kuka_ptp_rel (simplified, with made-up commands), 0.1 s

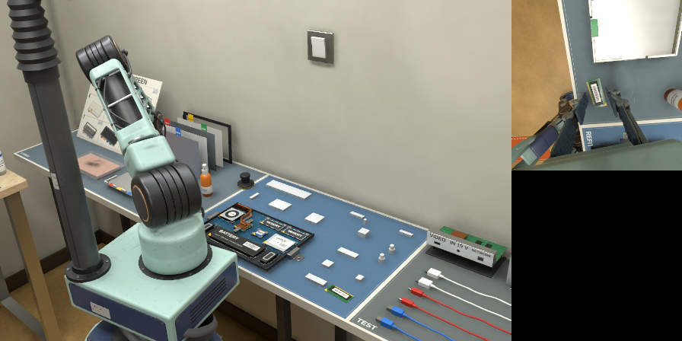R joints -64 53 -26 94 31 41 -67, 406 379 804, 1 0 -100, 100 0 1, 44. Torso joints 362. Base. Camera -665 -659 1655, 75 49 -45, 52 -85 -6

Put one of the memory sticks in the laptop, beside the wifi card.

PTP_REL {A1 0.00, A2 0.13, A3 0.05, A4 -0.07, A5 0.01, A6 -0.04, A7 0.05}
